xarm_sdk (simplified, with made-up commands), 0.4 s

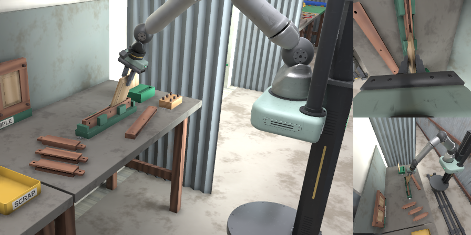R 674 175 170, 35 0 -94, 94 0 35, 17. Base. Camera -182 1504 690, 39 -83 -39, -89 -44 6
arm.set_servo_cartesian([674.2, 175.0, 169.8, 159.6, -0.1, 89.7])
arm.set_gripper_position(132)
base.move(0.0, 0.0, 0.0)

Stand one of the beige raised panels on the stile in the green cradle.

arm.set_servo_cartesian([675.0, 174.6, 166.8, 159.6, -0.1, 89.7])
arm.set_gripper_position(268)
base.move(0.0, 0.2, 0.0)
